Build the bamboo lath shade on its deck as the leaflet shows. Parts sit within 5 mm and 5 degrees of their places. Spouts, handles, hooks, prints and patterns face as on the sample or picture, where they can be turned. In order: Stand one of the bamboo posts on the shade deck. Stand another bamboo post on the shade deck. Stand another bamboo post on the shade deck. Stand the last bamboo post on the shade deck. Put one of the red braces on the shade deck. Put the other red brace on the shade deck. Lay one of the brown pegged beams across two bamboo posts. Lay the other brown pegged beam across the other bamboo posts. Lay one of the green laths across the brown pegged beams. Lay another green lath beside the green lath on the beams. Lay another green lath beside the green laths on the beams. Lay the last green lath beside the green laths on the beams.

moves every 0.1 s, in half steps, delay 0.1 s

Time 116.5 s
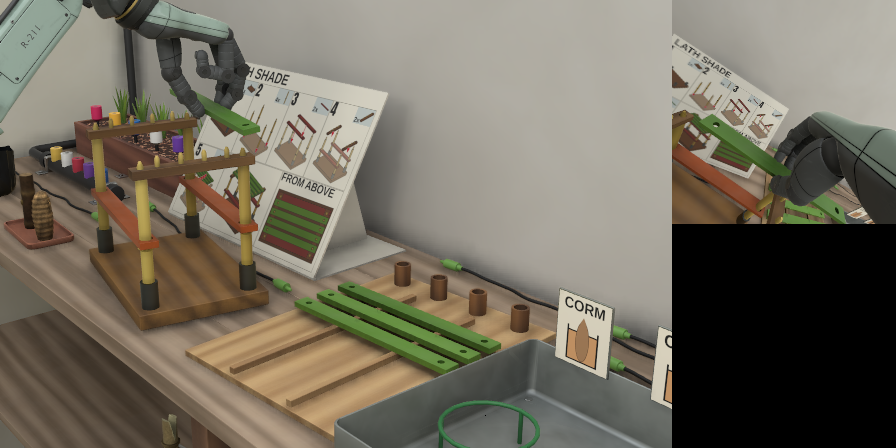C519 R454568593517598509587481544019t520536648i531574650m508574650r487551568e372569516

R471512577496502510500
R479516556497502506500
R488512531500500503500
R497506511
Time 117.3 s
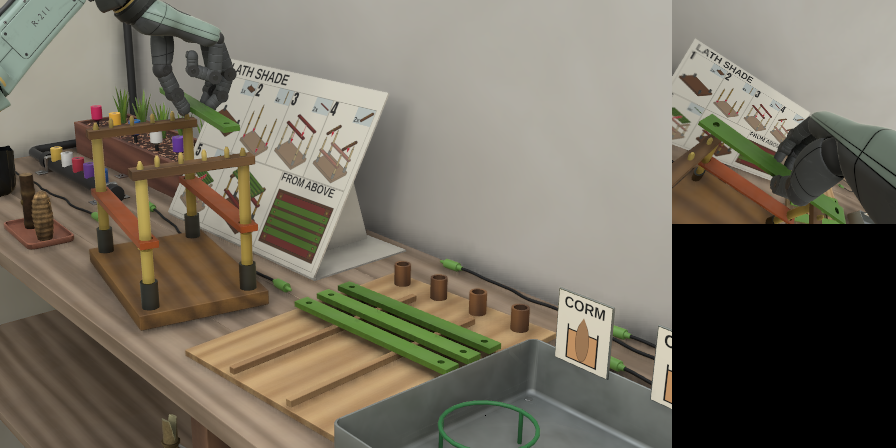C519 R448572609510599506589489544019t520536648i531574650m508574650r487551568e372560528

R500522500
R499530499497500500500
R500528497497500500500
R500522500
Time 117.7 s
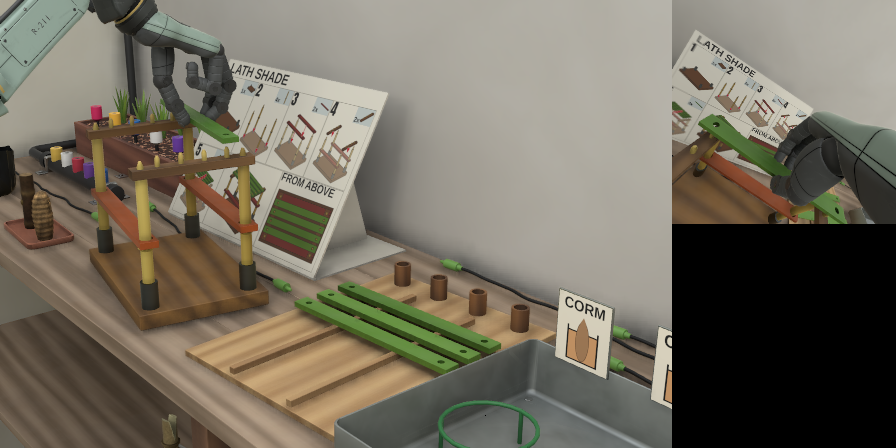C519 R448577609509600503590490543019t520536648i531574650m508574650r487551568e371561527

R500518500
R500512500t501518495i498492498r500501499
hold
hold
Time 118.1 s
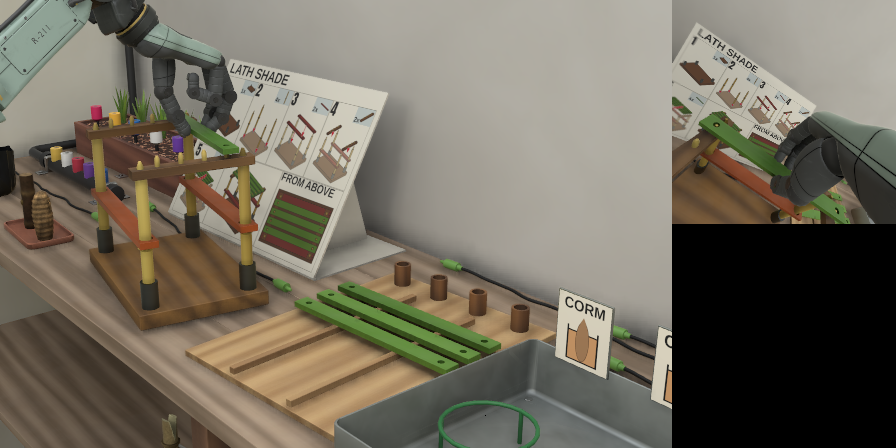C519 R448580609509600503590490543019t520536648i531574650m508574650r487552567e371562527

R499500499
R497508500501500501500
R497514500503498503500
R500512500
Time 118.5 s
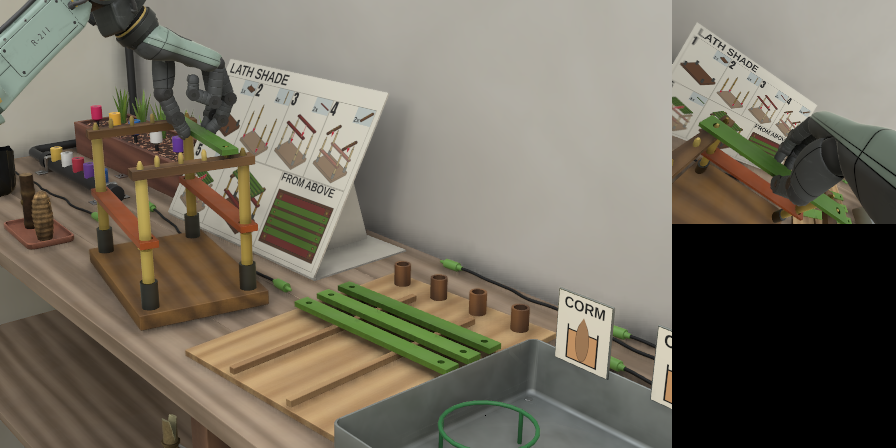C519 R448582609508600504589491544019t519536648i530574650m508574650r487552567e371563526

R500504500
hold
hold
Rt501513496i499494498m500494497
Rt500504499i500498499m500498499
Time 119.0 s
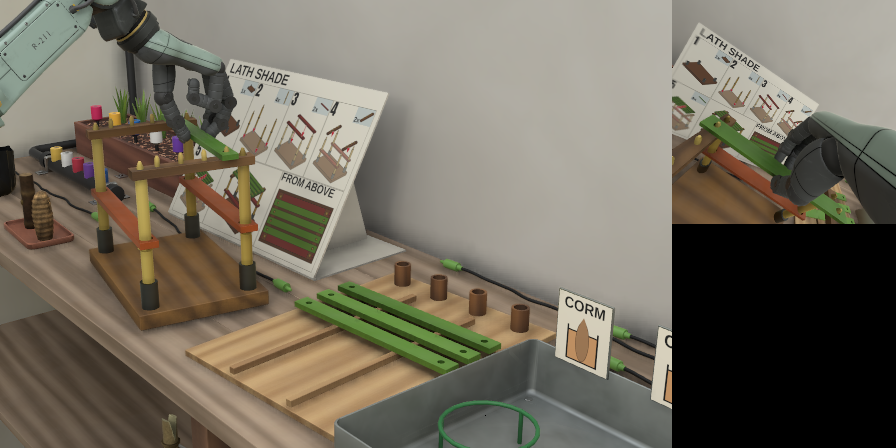C519 R448582609508600505589491544020t519535649i530575650m508575650r487552567e371563526

Rt500499500i500501500m500501500
hold
Ri500501500m500501500
Rt500499500i500501500m500501500
Rt500497500i500503500m500503500
Rt500494500i500506500m500506500r500498504
Rt500496500i500505500m500505500r500497507
R500500500t500499500r500497509
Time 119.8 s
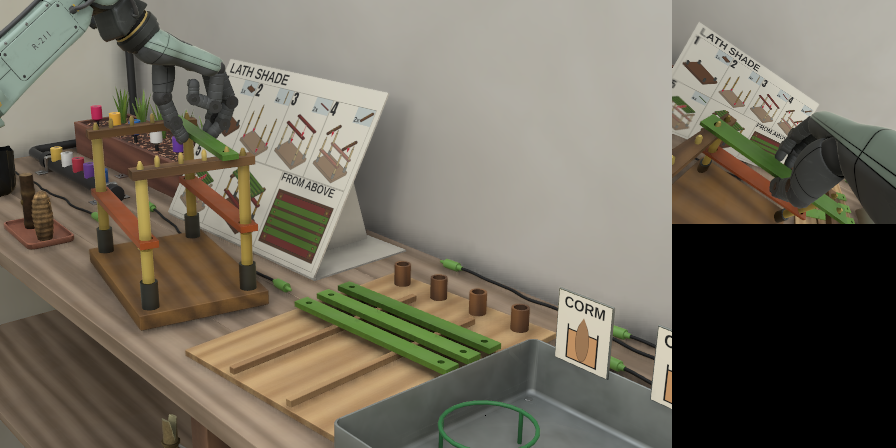C519 R448582609508600505589491544031t519530649i530581650m508581650r487550569e371563526

Rr500499507
Rr500500505
Rr500500503
Rr500500502
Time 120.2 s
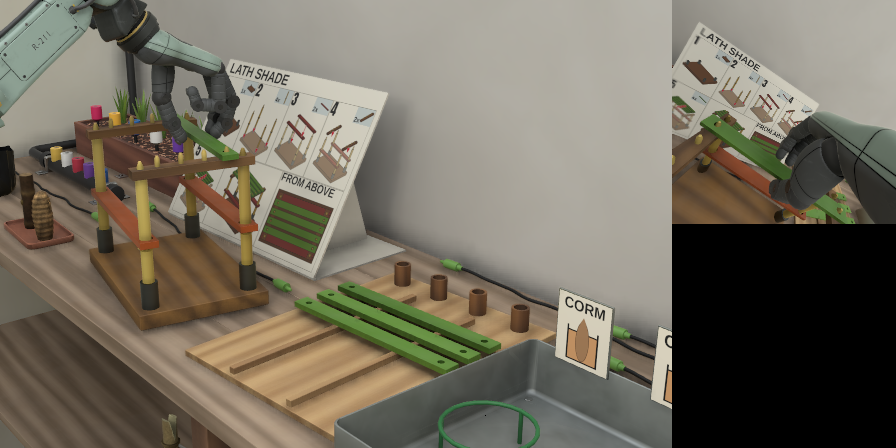C519 R448582609508600505589491544033t519530649i531582650m508582650r487549578e371563526

hold
R500496500
R500478500
R502458496
R509454480500498497500
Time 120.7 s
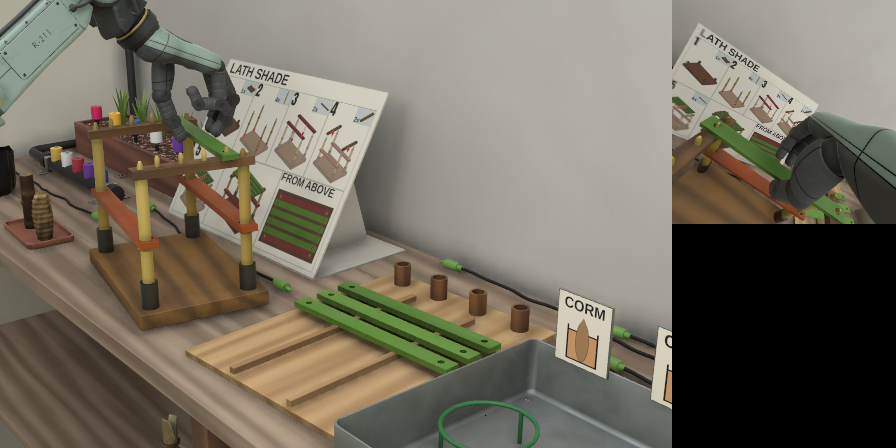C519 R448580609508600505589491544033t519530649i531582650m508582650r487549579e371562526

R518460461503498494500
R529462434506498492500
R535466415507496487500
R538478403509496480500
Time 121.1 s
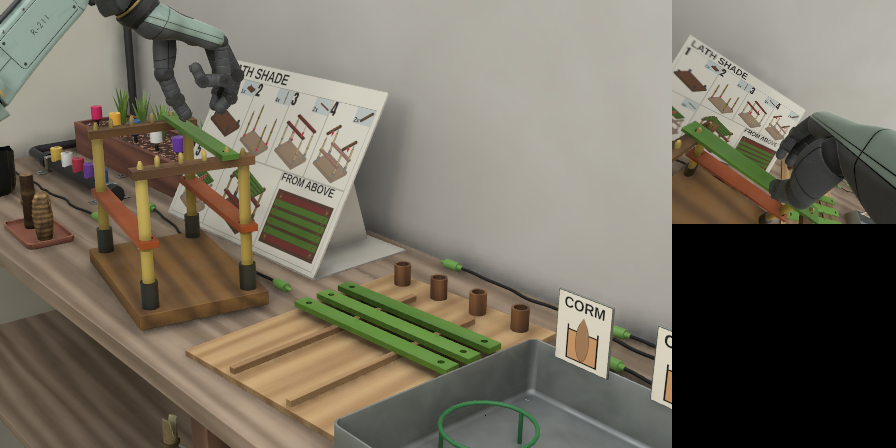C519 R451571601512599507588486545033t519530649i531582650m508582650r487549579e373564523

R536494399510494476500
R534514399513492473500
R531532402516492474500
R529550406515492475500
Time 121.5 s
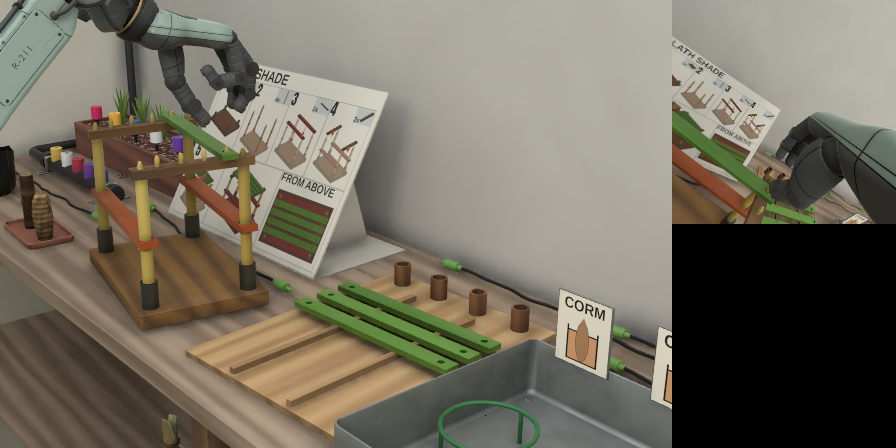C519 R461570577530593518581464547033t519530649i530582650m508582650r487549579e366578500

R528562413510492482500
R529574423506490492500
R530580430500490500500
R531582434493490510500
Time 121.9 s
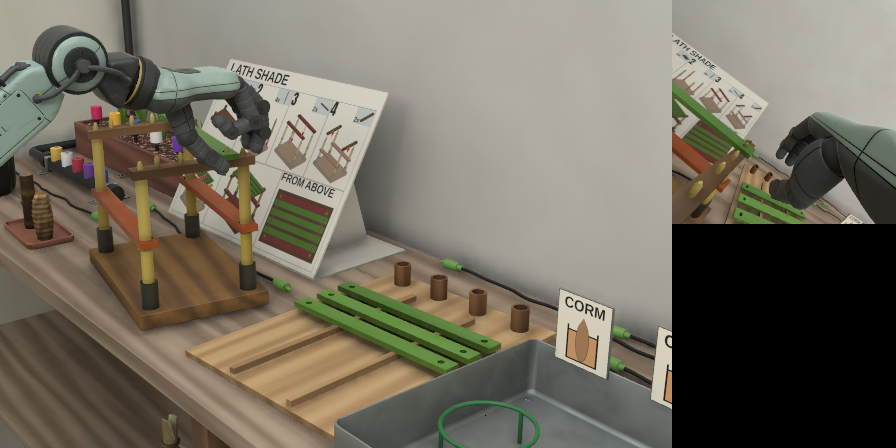C519 R468583559538588527573453550033t519531649i530582650m508582650r487549579e358585486

R531584440487490518500
R533584444482492522500
R534584446481492524500
R534584446483494519500
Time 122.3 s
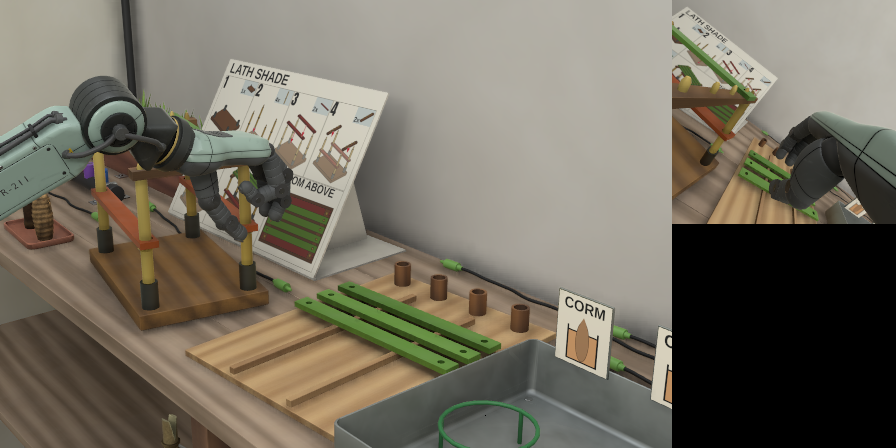C519 R474602545524595520574469559033t519530649i530582650m508582650r487549579e365583483

R534582446485494517500
R537580446488496514500
R537570449490498510500
R528554457493498507500
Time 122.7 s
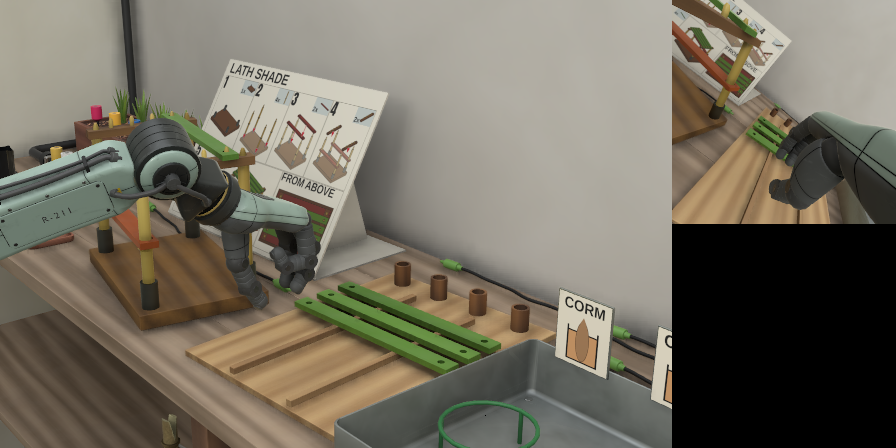C519 R482621533511599511574484565033t519530649i530582650m508582650r487549579e374579481

R521534467
R512516480497500500500
hold
hold
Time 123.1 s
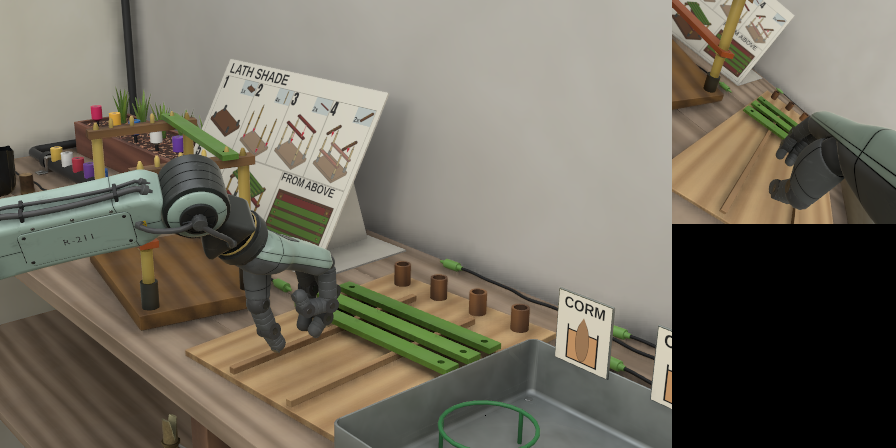C519 R485627526509599508574488566033t519530649i530582650m508582650r487549579e377578480

hold
B501500500
B508500500
B521500500
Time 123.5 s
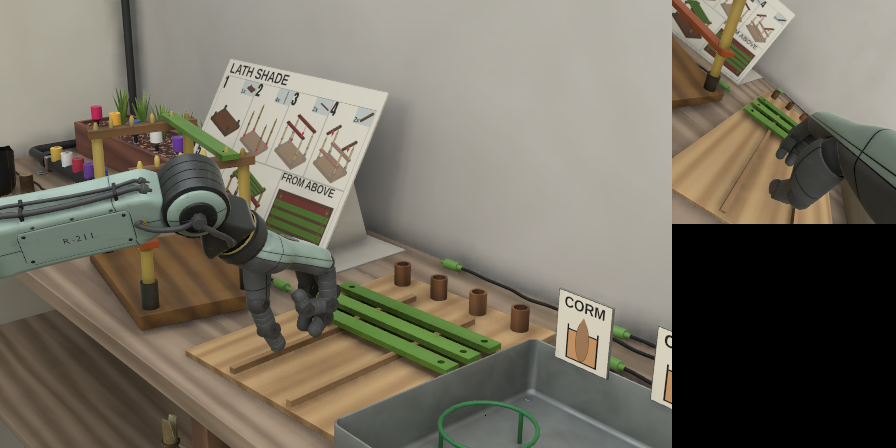C519 R485627527509599508574488566033t519530649i530582650m508582650r487549579e377578481

R503504503 B534500499
B544500499
B548500499
B545500500
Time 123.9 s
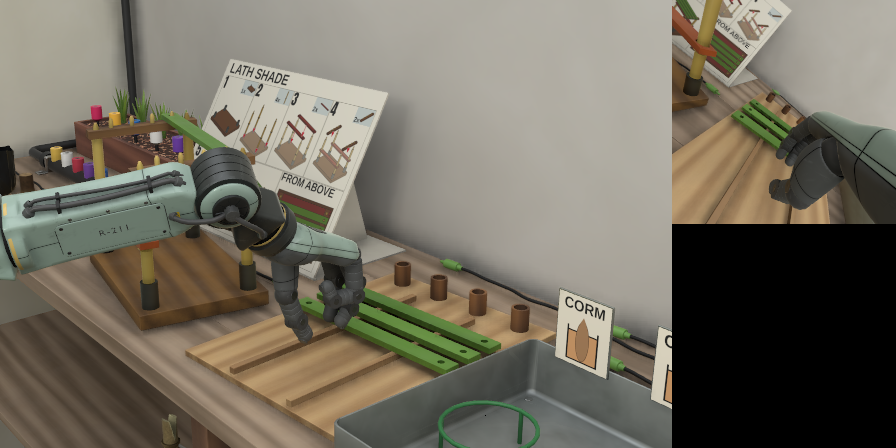C519 R499627536509599508574488566033t519531649i530582650m508582650r487549579e392578491

B537500500
B526500500
B511500500
hold
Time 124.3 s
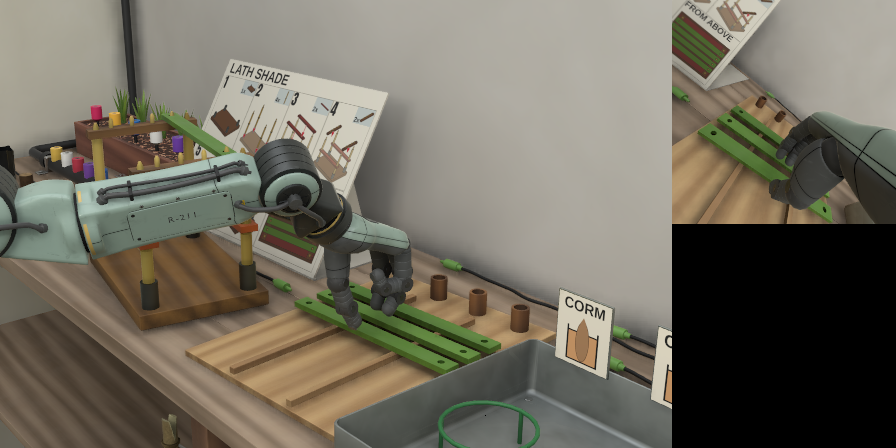C519 R511628545509599508574488566033t519531649i530582650m508582650r487549579e402578498

hold
hold
hold
hold
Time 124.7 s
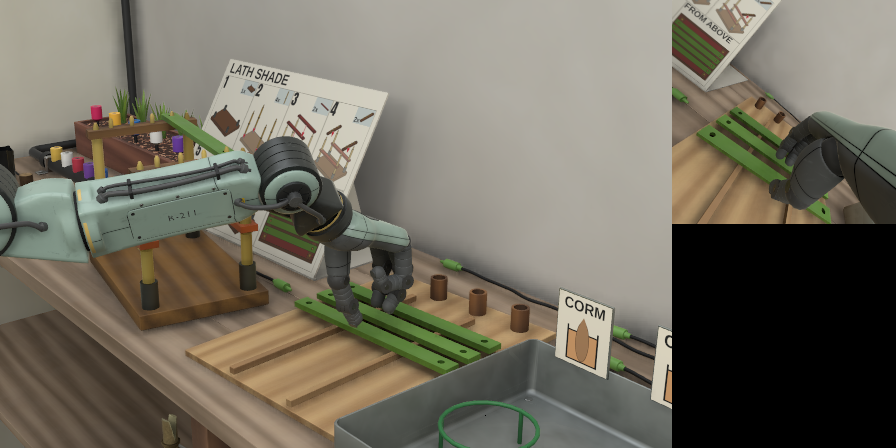C519 R510627544509599508574488566033t519530649i530582650m508582650r487549579e402578498

R500510503
R499518501
R497522500
R499522501
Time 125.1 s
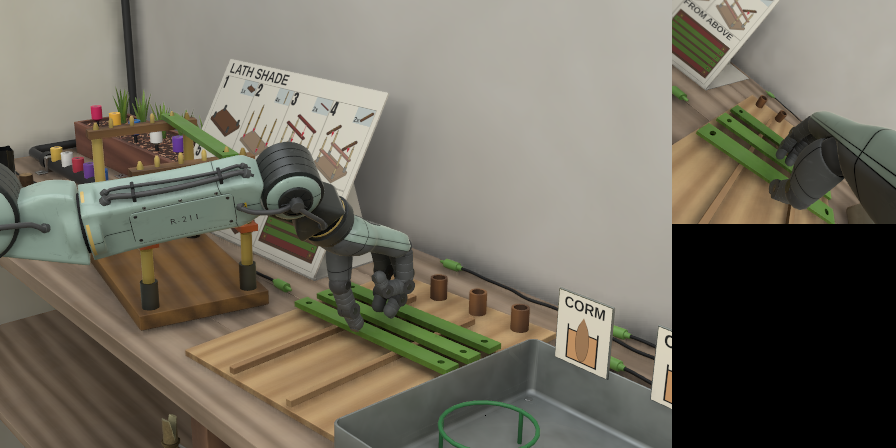C519 R510630544509599508574488566033t519531649i530582650m508582650r487549579e402578498

R497524500
R497522497
R496512496
R497504497
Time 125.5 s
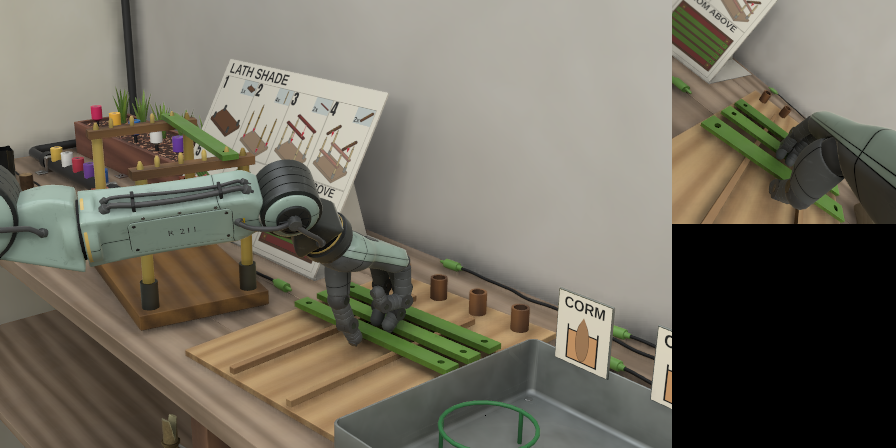C519 R510635544509599508574488566033t519531649i530582650m508582650r487549579e401578498

hold
hold
Rt500502500i500498500m500498500
Rt500505500i500495500m500495500
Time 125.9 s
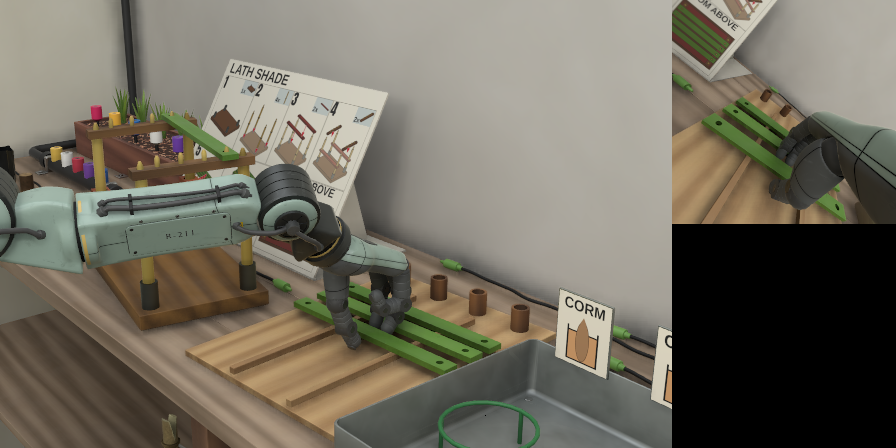C519 R509635544509599508574488566032t519531649i530582650m508582650r487549579e401578498

Ri500495500
Rt500504500i500494500m500495500
Rt500504500i500494500m500495500
Rt500499500i500497500m500495500
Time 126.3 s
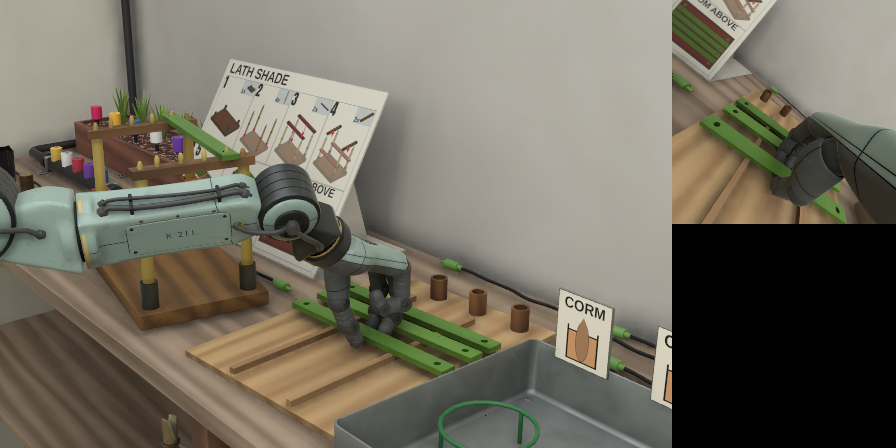C519 R509635544509599508574488566022t519535649i531576650m508577650r487549579e401578498

Rt500504499i500498499m500499499
Rt501511497i499496498m500497498r500500497
Rt502519495i499493498m500495497r500500496
Rt502518495i499492498m499493497
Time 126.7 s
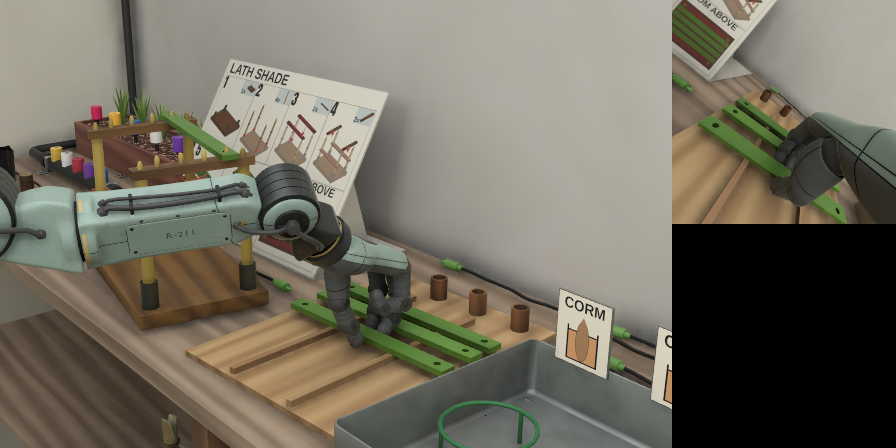C519 R509635544509599508574488566021t519535649i531575650m508575650r487549579e401578498

Ri499491497m499492497r500500497
Rt502517495i499490497r500500497
Rr500500497
Rr500501497
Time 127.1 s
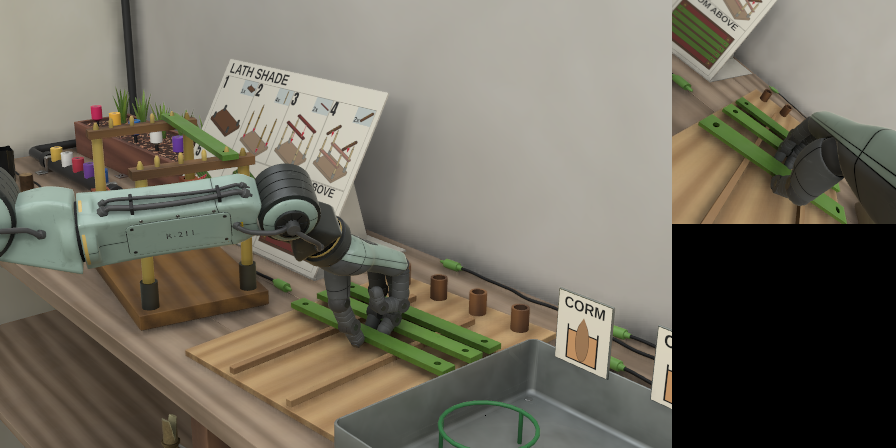C519 R509635544509599508574488566019t520537648i531575650m508575649r487549574e401578498

Rr500501497
hold
R500496500r500501497
R500492500
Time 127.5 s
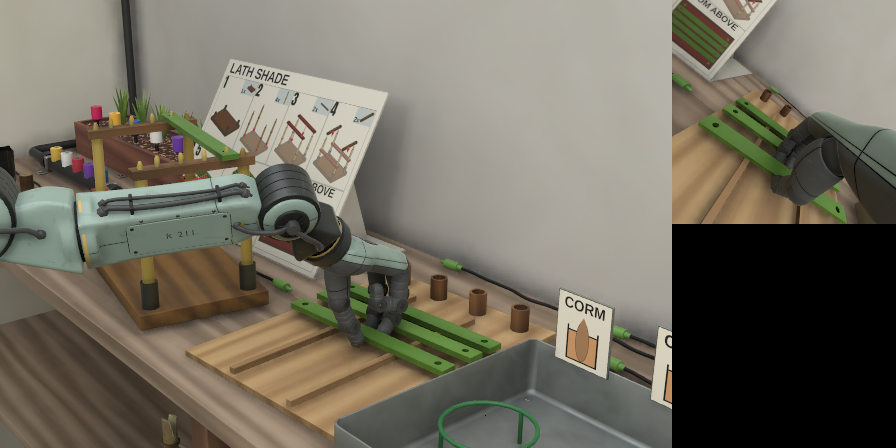C519 R509635544509599508574488566019t520537648i531574650m508575649r487550570e401578498

R500490500
R499488501r500501499
R498476504
R498462510501500499500
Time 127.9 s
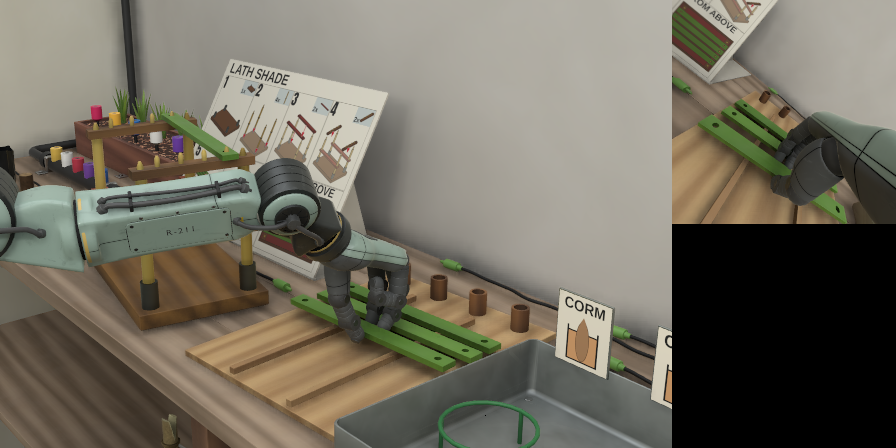C519 R509633544509599508574488566019t520537648i531574650m508575649r487551568e401578498

R492444527503502497500
R485430545504502493500
R478418555507504490500
R473414559510504490500
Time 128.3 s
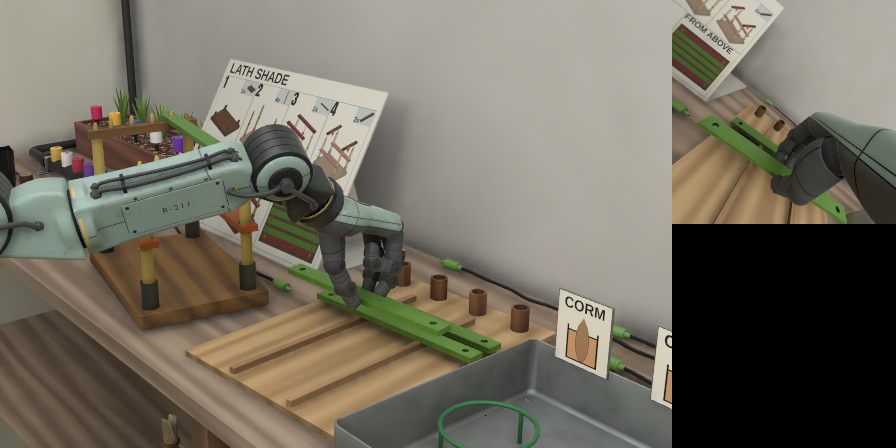C519 R507619551513599511575483564019t519537648i531574650m508575649r487551568e397580500

R472414557512506486500
R469414554515506483500
R463416554517506481500
R459416556516508479500
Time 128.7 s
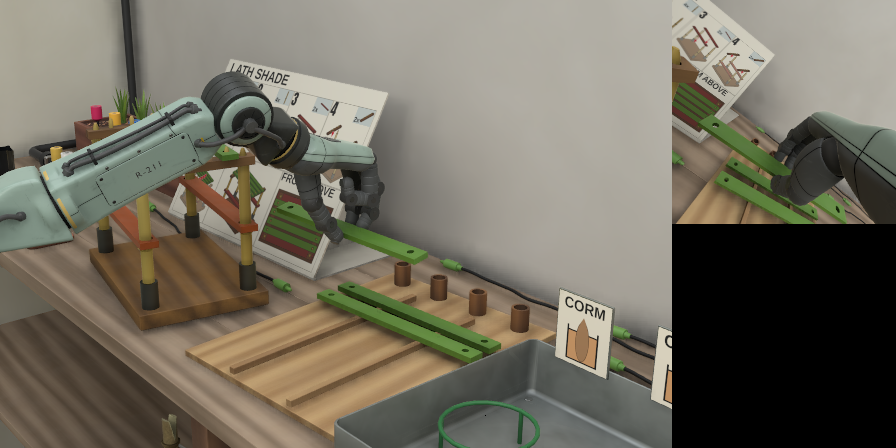C519 R502602563523596518575471559019t520537648i531574650m508575649r487551568e392582502

R454418556515510481500
R449420554513510482500
R444426554510510487500
R438430554506510494500
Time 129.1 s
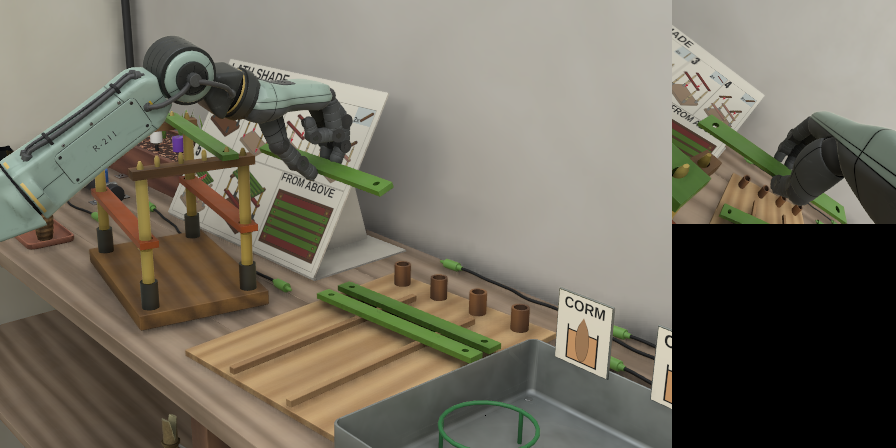C519 R491581576540588526573452549019t519537648i531574650m508575649r487551568e382585505

R431438555498510504500
R424446553493510513500
R417458555488508520500
R413472553485506525500
